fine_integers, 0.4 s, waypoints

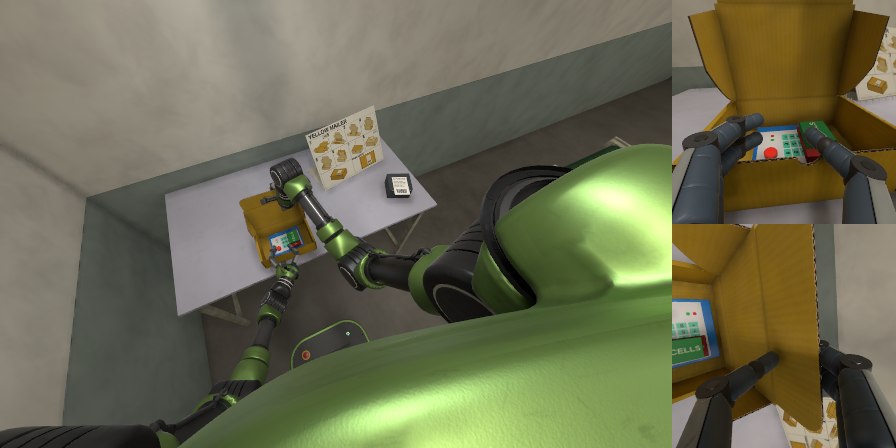R 668 -40 267, 68 19 -71, 72 -2 69, 13, tips 0 -14 142, 12 17 145, -12 17 145. L 536 21 89, 99 -11 -12, -12 -99 -11, 44, tips 0 31 145, 12 -30 147, -12 -31 147. Base. Camera 88 -26 972, 45 -21 -87, -42 -91 0
66750,-4041,26705,17765,18822,9203,1348,0,-1382,14200,1151,1702,14484,-1152,1651,14467,53612,2068,8900,-23290,2611,-20877,4440,0,3103,14541,1151,-3030,14680,-1152,-3065,14682,0,0,0

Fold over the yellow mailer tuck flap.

64937,-3826,25648,18240,19277,8776,0,0,531,13259,1151,-23,13798,-1151,18,13871,53172,2390,7371,-23128,2786,-20685,5215,0,3992,14683,1152,-2993,14678,-1152,-2872,14680,-8,4,1
